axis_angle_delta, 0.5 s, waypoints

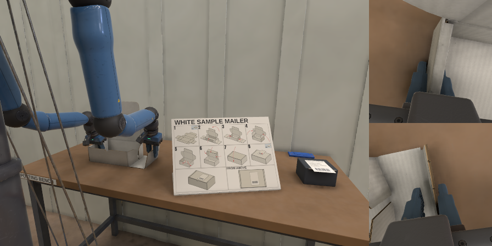R 496 -203 899, 26 9 -96, -6 -99 -11, 24. L 528 121 871, 35 -2 -94, -7 -100 0, 14. Base. Camera -478 -611 1296, 95 23 -22, 24 -97 -1

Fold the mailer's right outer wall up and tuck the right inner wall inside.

right position: 0.3 0.1 -0.2; rotation: -0.41 0.72 -0.56 0.1
left position: -0.1 0.0 -1.0; rotation: -0.11 -0.99 -0.04 1.2; gripper: 1.2
